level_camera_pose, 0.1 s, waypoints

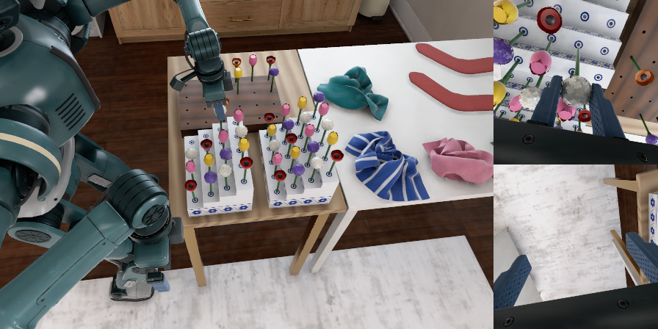R -130 627 223, 0 100 0, -12 0 99, 110. L -46 699 640, 14 99 1, -13 1 99, 32. Base. Camera 945, 3 83 56, 100 -3 0
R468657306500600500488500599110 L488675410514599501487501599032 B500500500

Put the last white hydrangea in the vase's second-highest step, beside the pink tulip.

L488676410515599502487500599023
